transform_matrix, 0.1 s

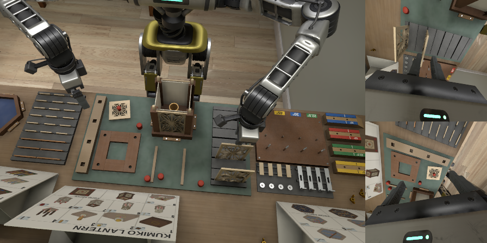R 407 -263 1083, 0 0 -100, -87 -50 0, 110. L 507 248 1044, 1 -1 -100, -100 1 -1, 24. Base. Camera 822 78 1746, -45 -1 -89, -8 100 3
right matrix: 0.499 -0.867 -0.001 0.407 -0.867 -0.499 -0.003 -0.263 0.002 0.002 -1.000 1.083; gripper: 0.110
left matrix: -0.008 -1.000 0.006 0.507 -1.000 0.008 -0.006 0.248 0.005 -0.006 -1.000 1.044; gripper: 0.024
base: 0.000 0.000 0.000

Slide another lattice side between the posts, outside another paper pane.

right matrix: 0.499 -0.867 -0.001 0.407 -0.867 -0.499 -0.003 -0.263 0.002 0.003 -1.000 1.083
left matrix: -0.007 -1.000 0.005 0.514 -1.000 0.007 -0.006 0.266 0.006 -0.005 -1.000 1.027
